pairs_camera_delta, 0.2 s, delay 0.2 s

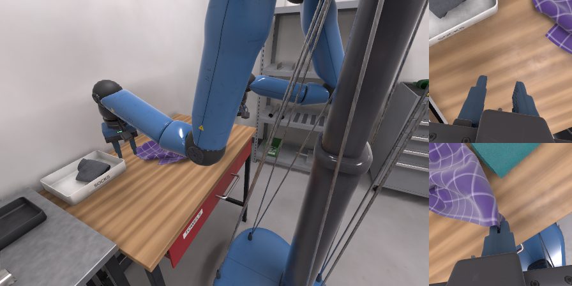R 48 -78 884, -33 70 63, 81 -14 57, 2. L -310 30 685, -6 75 66, 89 -25 37, 38. Base. Camera 1361, -4 -86 -50

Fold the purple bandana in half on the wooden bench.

R: position x=+24 y=+1 z=-4 rotation rx=-0.6 ry=+1.4 rz=+0.6 grip=-2 | L: position x=+0 y=+0 z=+0 | base forward=+0 left=+0 turn_left=+0.0
